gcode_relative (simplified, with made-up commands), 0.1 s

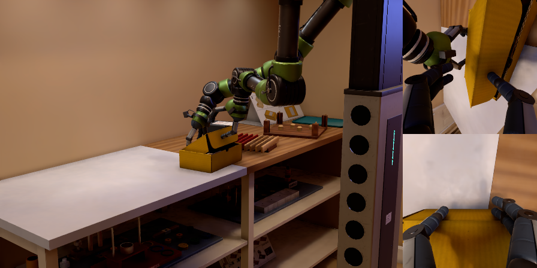R 635 34 66, 28 2 -96, 19 -98 3, 79, tips 0 -49 146, 12 48 146, -12 47 147. L 500 44 161, 73 7 -68, -67 -7 -74, 63, tips 0 42 146, 12 -38 147, -12 -38 146. Base. Camera -747 1604 563, 64 -74 -21, -76 -65 -1

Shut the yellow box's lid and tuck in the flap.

T1 G91 G1 X0.0 Y0.0 Z0.0 A0.0 B0.0 C0.0 S78.9
T2 G91 G1 X0.0 Y0.0 Z0.0 A0.0 B0.0 C0.0 S61.5
